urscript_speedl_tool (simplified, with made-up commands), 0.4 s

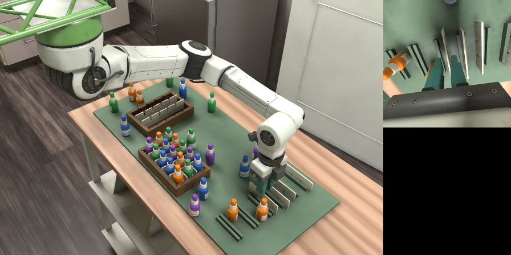R 214 910 741, 0 100 0, 80 0 59, 18. Base. Camera 992, 0 67 74, 100 0 0

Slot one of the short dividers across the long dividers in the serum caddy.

speedl(in_tool([0.001, 0.002, 0.077, 0.00, 0.00, 0.00]), a=5)
rq_move(206)
set_base([0.000, 0.000, 0.000])
